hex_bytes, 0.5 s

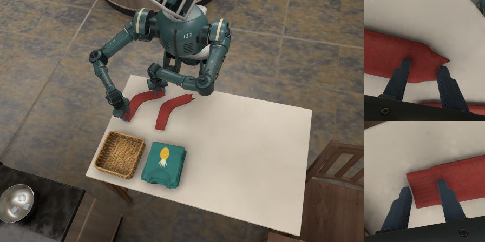R -436 1385 767, 0 100 0, 36 0 93, 37. L -244 1387 921, 1 100 0, 98 0 22, 38. Base. Camera 1407, -7 88 46, 100 8 0

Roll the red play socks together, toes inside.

7FE801857800800800B0B7FF7FF850800800800A6D800800800
